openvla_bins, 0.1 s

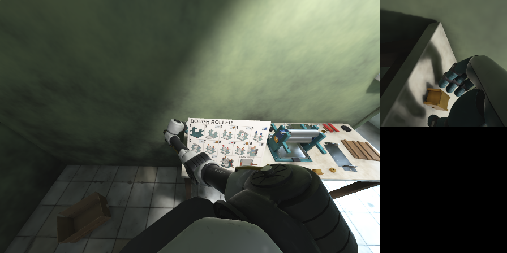R 17 44 914, 56 59 58, 7 -73 68, 44, tips 15 17 124, 21 76 125, 4 76 125, -12 77 122, -27 79 109. Base. Head -34 47. Camera 720, 0 -68 -73

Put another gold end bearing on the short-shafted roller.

128 128 128 128 128 128 86 129 139 128 129 123 129 128 122 129 128 128 128 128 128 128 128 128 128 128 128
